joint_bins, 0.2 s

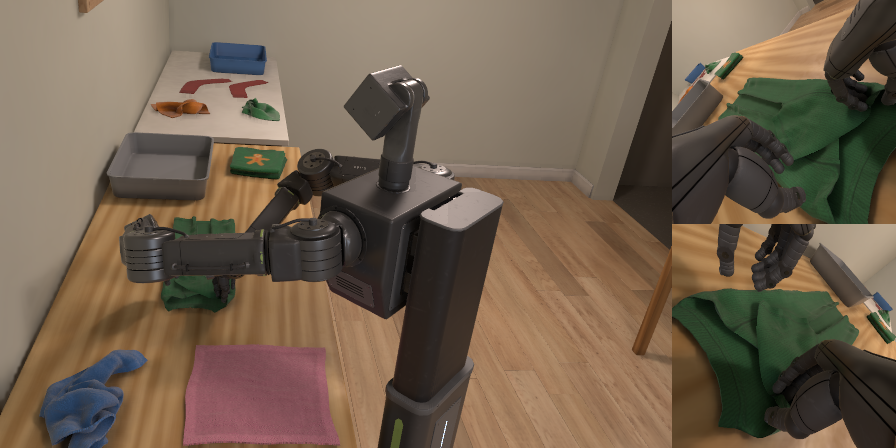R joints 83 -3 -119 88 -130 81 -52, 480 60 21, 0 0 -100, 92 -39 0, 15, tips 12 25 104, 18 53 105, 3 53 105, -10 53 102, -23 54 92. L joints 80 39 -102 77 112 -40 -43, 581 139 62, 0 0 -100, -39 92 0, 24, tips 13 -21 104, 18 -58 105, 3 -58 105, -10 -59 103, -23 -60 92. Torso joints 731. Base. Camera -541 1013 964, 52 -72 -46, -78 -62 10

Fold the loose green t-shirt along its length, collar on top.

133 129 128 131 132 127 128 81 128 127 128 128 130 128 128 131 128 128 130 128 129 129 128 127 128 128 128 128 128 127 105 128 130 128 128 126 128 128 126 128 128 127 128 128 126 128 130 128 128 128
